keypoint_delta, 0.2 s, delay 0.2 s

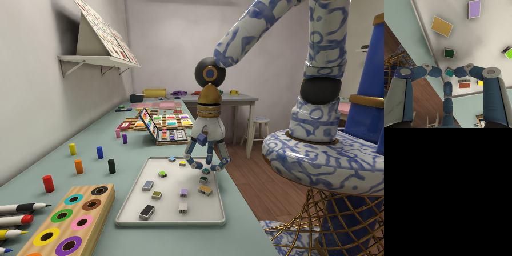R 42 252 458, -1 100 1, -72 -1 69, 27, tips 0 -21 133, 18 11 133, -19 11 133. Base. Camera 277, 0 29 96, 100 0 0

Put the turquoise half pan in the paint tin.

R504511500497500502504501496t500502500i499499500m500499500 B500500500
